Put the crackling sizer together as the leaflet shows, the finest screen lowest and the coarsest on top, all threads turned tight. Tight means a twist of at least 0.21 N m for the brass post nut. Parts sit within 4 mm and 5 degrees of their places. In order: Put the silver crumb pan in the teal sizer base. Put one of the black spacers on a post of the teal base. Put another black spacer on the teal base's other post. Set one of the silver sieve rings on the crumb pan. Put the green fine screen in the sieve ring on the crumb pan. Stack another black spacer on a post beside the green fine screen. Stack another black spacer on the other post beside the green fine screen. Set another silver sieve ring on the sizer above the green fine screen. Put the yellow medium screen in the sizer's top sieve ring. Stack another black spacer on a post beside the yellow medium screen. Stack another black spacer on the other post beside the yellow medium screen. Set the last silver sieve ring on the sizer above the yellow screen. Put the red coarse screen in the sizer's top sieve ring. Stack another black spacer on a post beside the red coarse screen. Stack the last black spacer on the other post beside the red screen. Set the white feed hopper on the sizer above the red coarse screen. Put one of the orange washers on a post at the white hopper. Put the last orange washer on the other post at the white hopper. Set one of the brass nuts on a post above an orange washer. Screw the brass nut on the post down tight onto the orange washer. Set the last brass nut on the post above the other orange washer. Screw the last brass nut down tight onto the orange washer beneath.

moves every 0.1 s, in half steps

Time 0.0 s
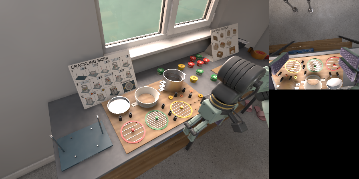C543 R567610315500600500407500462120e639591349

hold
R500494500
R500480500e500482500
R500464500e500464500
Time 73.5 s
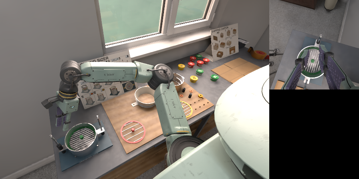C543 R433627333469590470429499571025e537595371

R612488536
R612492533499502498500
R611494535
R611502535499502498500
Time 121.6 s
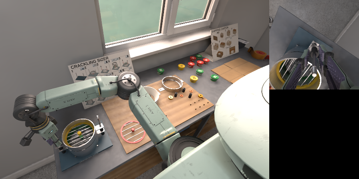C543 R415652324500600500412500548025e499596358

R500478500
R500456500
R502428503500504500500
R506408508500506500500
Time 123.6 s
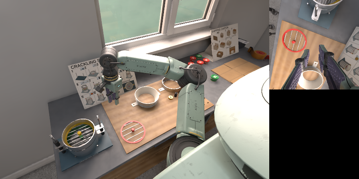C543 R483632371499600500425500566025e570593367

R606524548502508499500
R603524548499508498500e590506460
R604526549499508498500e587492450
R606524548499506498500e583502451
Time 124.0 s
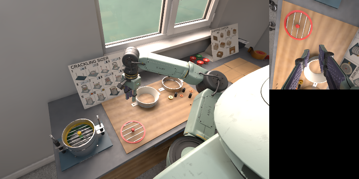C543 R505637381499600500428500570025e590596360

R608524547500506500500e576522455
R608526547502508499500e570512450
R605524544500508497500e563492443
R608524544500508497500e555496447
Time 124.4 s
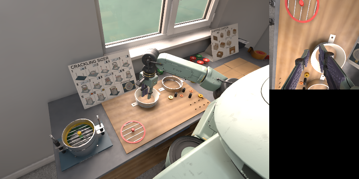C543 R527642391500600500432500573025e605598349

R608524544500508500500
R608524544500508500500
R608524544502508499500
R608524541502506499500
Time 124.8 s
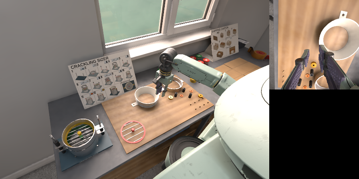C543 R550647400499600500436500577025e615602340

R606526541500506500500
R607524543499508498500
R608524541500508497500
R608524541502508499500
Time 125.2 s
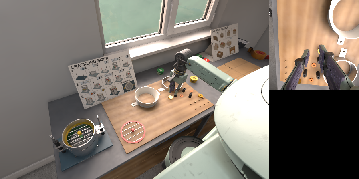C543 R572653409500600499440500580025e620607334

R608524541502508499500
R606524541502506499500
R602524539502506499500
R598522537502506499500
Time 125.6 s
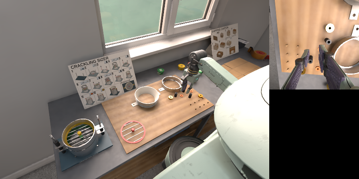C543 R592657416499600500444500583025e622611333

R577518530502506499500
R550512520
R523506510500502497500
R506500505
